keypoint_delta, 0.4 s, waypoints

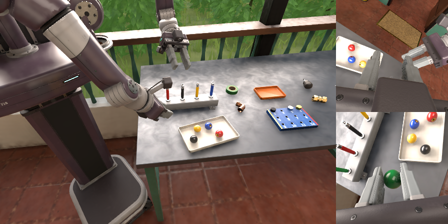R -28 419 461, 43 75 50, 56 22 -80, 30. L 33 307 573, 23 48 -84, -89 -26 -38, 41. Camera 588, -3 68 73, 100 4 0

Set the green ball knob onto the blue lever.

R543419518530500480498504488 L510487519487469489493463475
